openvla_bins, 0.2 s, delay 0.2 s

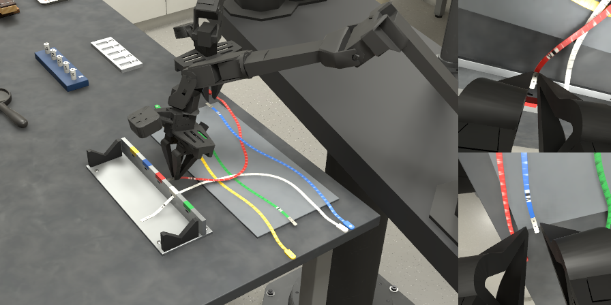R -43 -128 1577, -1 80 59, -82 33 -46, 16. L -101 40 1348, -21 86 46, 57 49 -66, 6. Camera 859, 1 -81 -59

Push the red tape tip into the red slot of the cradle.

128 128 128 128 128 128 63 126 128 127 128 128 128 21
